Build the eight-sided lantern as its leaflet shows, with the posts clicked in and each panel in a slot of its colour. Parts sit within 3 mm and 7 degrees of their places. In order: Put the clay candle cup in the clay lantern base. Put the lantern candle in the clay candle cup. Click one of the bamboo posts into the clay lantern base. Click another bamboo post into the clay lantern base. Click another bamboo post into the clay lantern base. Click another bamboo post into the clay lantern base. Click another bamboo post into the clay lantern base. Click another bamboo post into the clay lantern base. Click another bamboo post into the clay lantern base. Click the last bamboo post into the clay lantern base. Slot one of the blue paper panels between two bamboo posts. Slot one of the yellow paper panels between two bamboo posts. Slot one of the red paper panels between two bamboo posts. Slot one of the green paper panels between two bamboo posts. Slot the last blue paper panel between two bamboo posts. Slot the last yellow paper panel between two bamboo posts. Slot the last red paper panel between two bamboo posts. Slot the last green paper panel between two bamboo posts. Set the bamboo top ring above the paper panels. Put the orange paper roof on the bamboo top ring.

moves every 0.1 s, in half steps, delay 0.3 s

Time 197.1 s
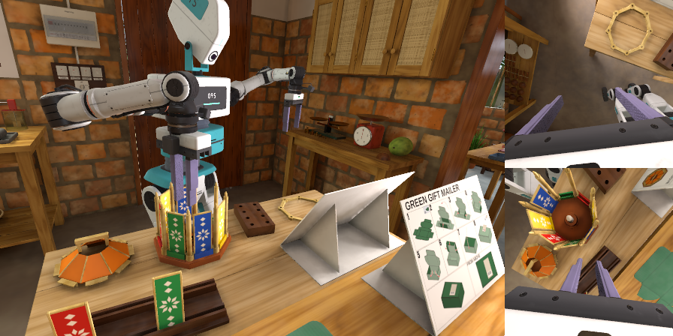C520 R460577381499600500580501440033e390526402 L553562568500600500447500415128e520501635

R445522413497524499500e492504503
R446522415498526501500e500504500
R447522412498526501500e509502497
R450522413498524501500e521502495
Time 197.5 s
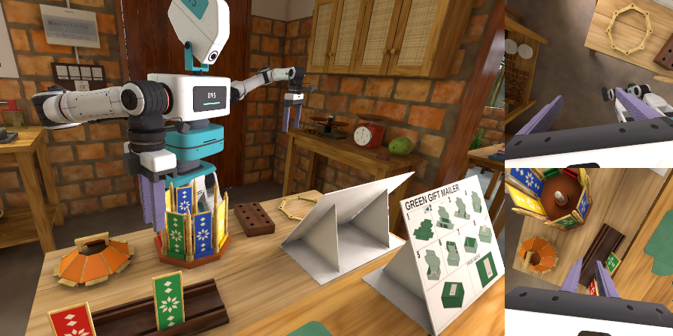C520 R449581363499600500569501427033e387526403 L553562568500600500447500415128e520501635

R450520415498522501500e531500492
R454520419498522501500
R463514434497518499500
R474512454497514499500
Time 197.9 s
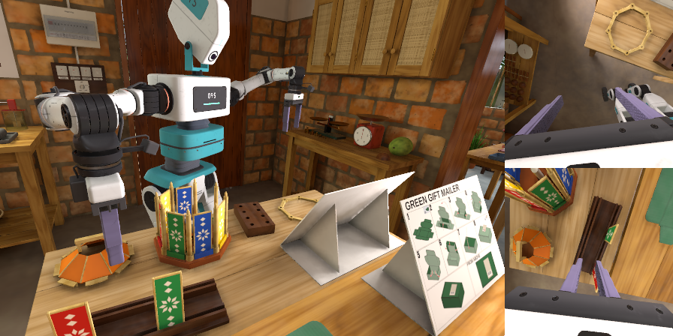C520 R436587342499600501552501414033e392526402 L553562568500600500447500415128e520501635

R483506470496508501500
R492504482497504503500
R497502492498502501500
R501500497
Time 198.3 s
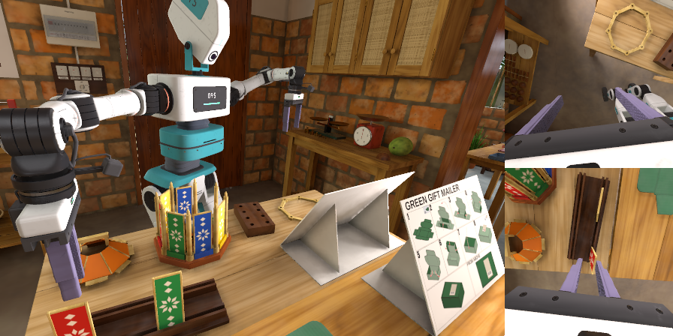C520 R429589331500600501542500409033e401526400 L553562568500600500447500415128e520501635

hold
hold
hold
hold
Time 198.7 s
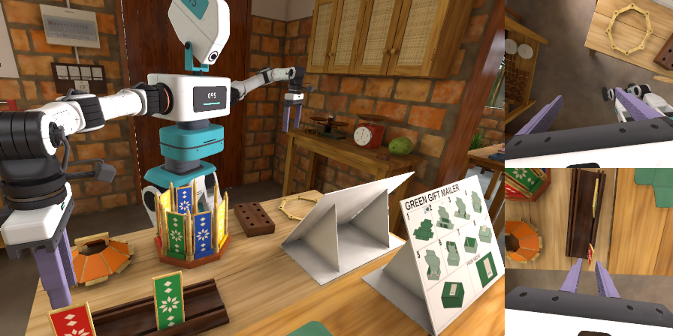C520 R429589330500600500541500409033e402526400 L553562568500600500447500415128e520500635

R500516500
R500534500
R500550500
R502560499
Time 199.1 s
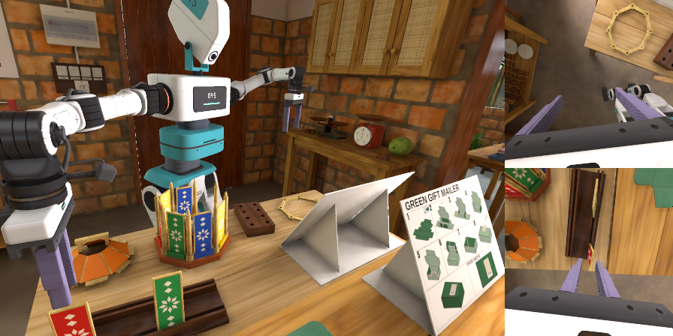C520 R429591330500600500541500409033e402527400 L553562568500600500447500415128e520500635

R502564499
R502564499
R499562498
R499556498
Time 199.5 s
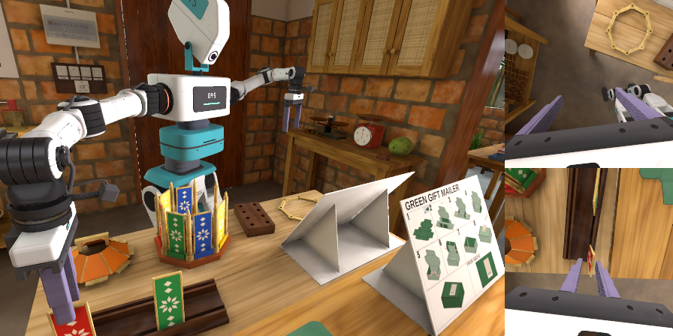C520 R429602330500600500541500409033e403532400 L553562568500600500447500415128e520500635

R500540500
R500524500
R500510500
hold
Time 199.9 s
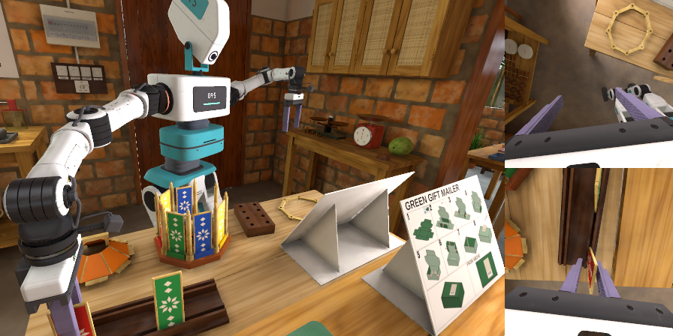C520 R429616330500600500541500409033e406537401 L553562568500600500447500415128e520500635

hold
R500500500500500500468
hold
R500500500
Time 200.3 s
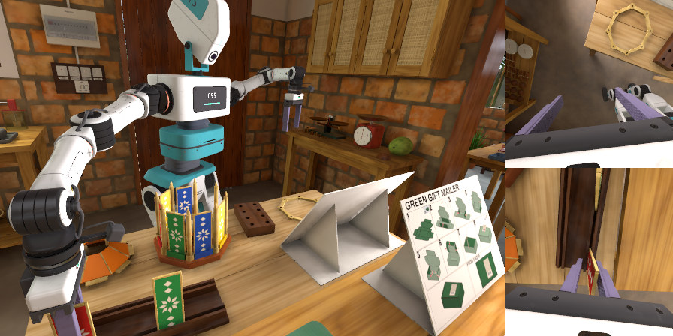C520 R429617330500600500541500409033e407537401 L553562568500600500447500415128e520500635

hold
hold
hold
hold
hold
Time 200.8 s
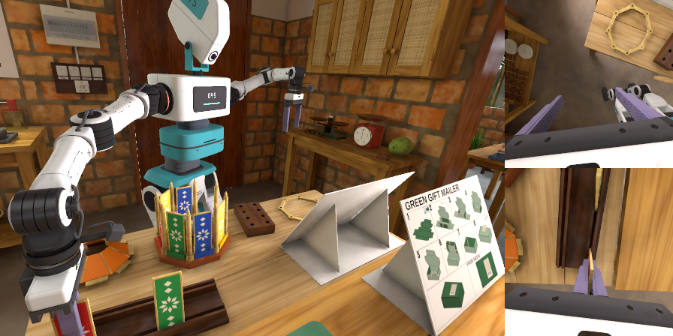C520 R429617330500600500541500409005e407537401 L553562568500600500447500415128e520500635

R500478500
R500452500
R502426506500502500500
R506408513500504500500
R511404528501510502500
R521408544502518499500
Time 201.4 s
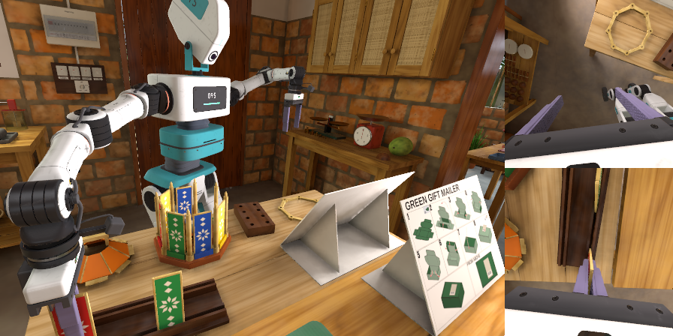C520 R429610330500600500541500409005e402533400 L553562568500600500447500415128e520500635

R528418558502524499500
R532428569502528499500
R539440580502530499500
R544450587502534499500
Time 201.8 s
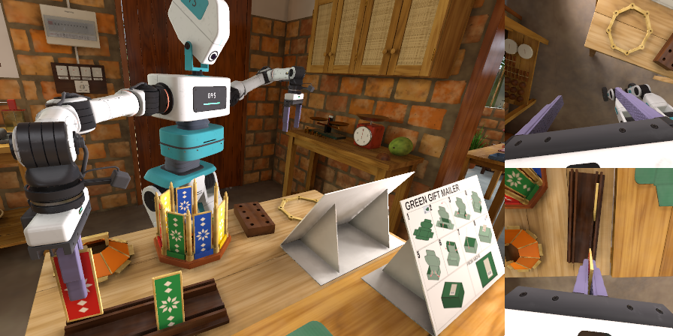C520 R434587339500600499529499404005e391527402 L553562568500600500447500415128e520500635

R545460590504536501500
R546466592504536499500
R546474594502536499500
R547480596502538499500
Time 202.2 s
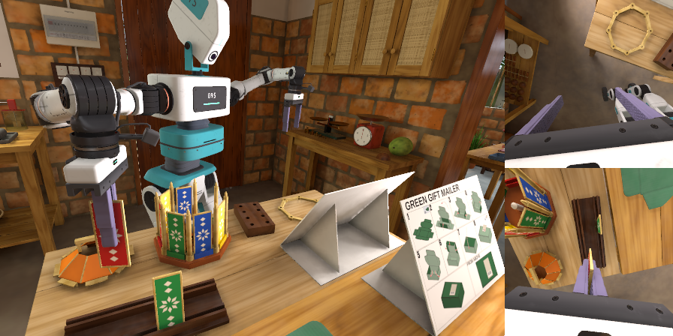C520 R441576355500600498507498400005e385525403 L553562568500600500447500415128e520500635

R549484595504538499500
R549486595504536499500
R549490595504536499500e523494494
R549494595502538499500e529492492
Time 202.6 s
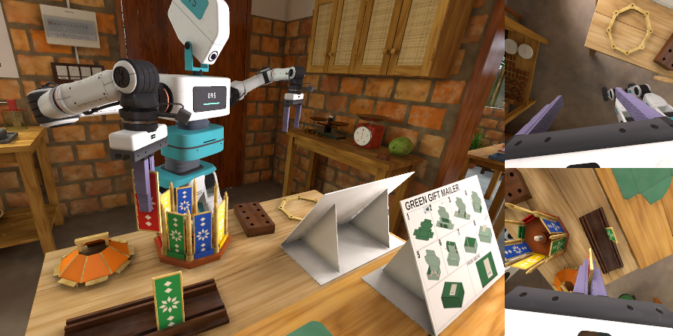C520 R452570378500600499475498403005e385525403 L553562568500600500447500415128e520500635

R549496595502538499500e539496491
R548498593502536499500e546496491
R546500594502536499500
R546500594502538499500
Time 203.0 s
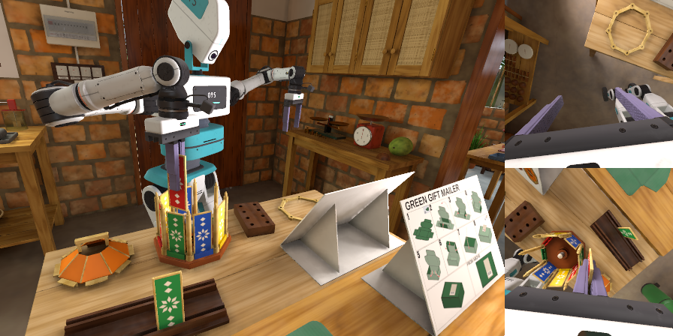C520 R461568397500600499452499412005e391524402 L553562568500600500447500415128e520500635

R546502594502538499500
R545504590502536499500
R540504581502532499500
R534504569502528499500
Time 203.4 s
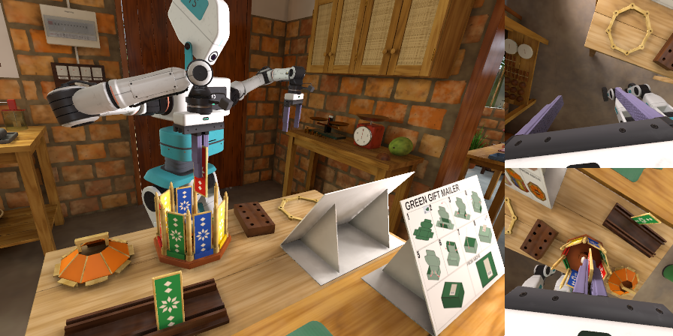C520 R471568418500600499429499429005e404523400 L553562568500600500447500415128e520501635

R525504549502520499500
R514502529502512499500
R506500513502506499500
hold
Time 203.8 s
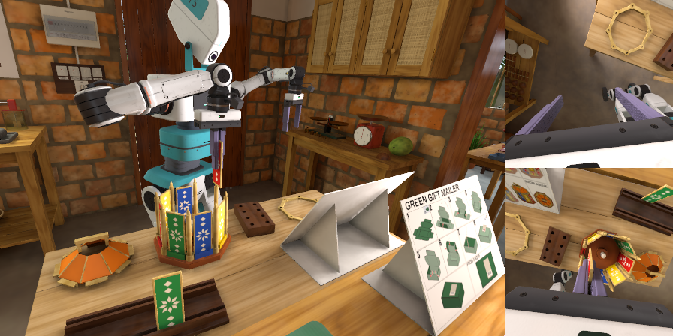C520 R479569435499600499415499447005e417522400 L553562568500600500447500415128e520501635

R500500500
hold
hold
R498518501
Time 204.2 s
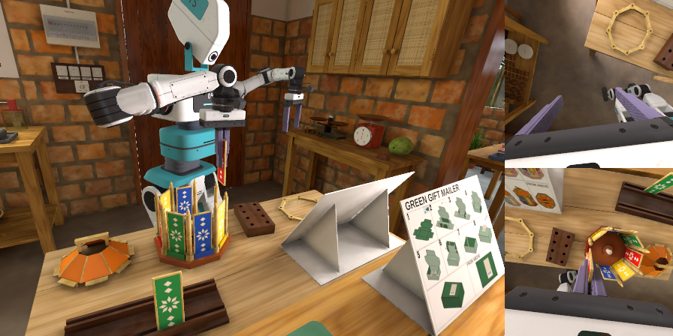C520 R481569438500600500413500451005e418522401 L553562568500600500447500415128e520501635

R499540503500498500500e491508499
R499564503
R500578500
R500590500
R500594500502500499500
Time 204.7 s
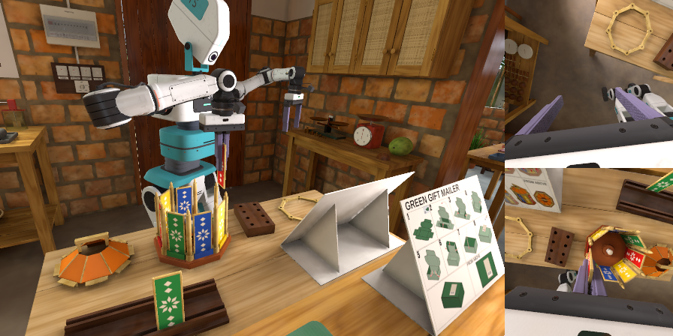C520 R480577438499600500413500450005e417524400 L553562568500600500447500415128e520501635

R500590500504500501500
R499582498505500503500
R500562500505500503500
R500542500
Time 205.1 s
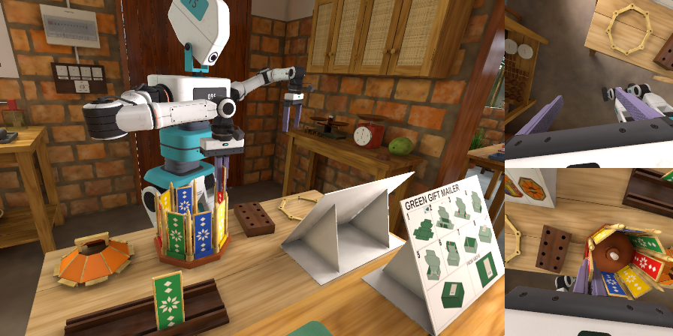C520 R480595438499600502413500450005e415533400 L553562568500600500447500415128e520501635

R498526501
R500516500
R500510500
R500506500
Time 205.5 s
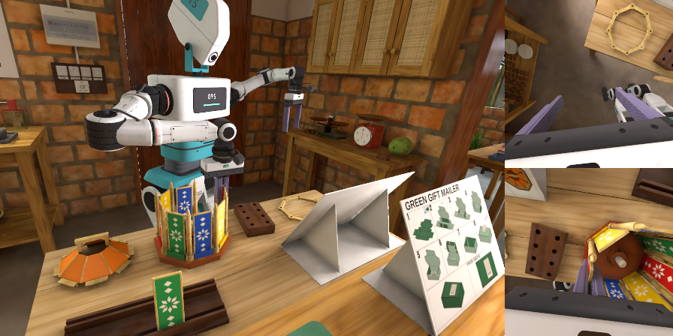C520 R480608438497600504413500450005e415537401 L553562568500600500447500415128e520501635

R502504499
R501502497
R501500497498500501500
R501500497497500499500
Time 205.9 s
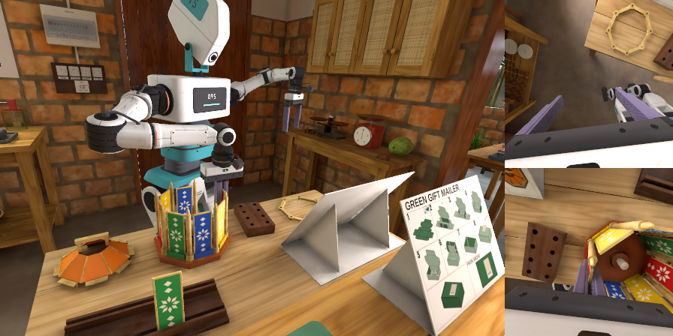C520 R480610438497600504413500450005e415538401 L553562568500600500447500415128e520501635

R501502497
R501502496
R501504497497500499500
R502506499
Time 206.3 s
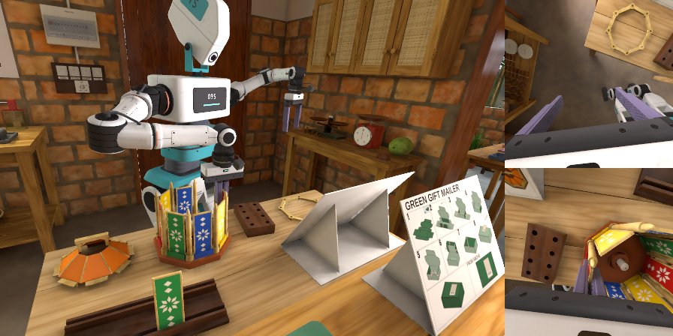C520 R481610437498600503413500450005e415538401 L553562568500600500447500415128e520501635

R500508500
R499510503497500499500
R497514503
R497514503497500499500
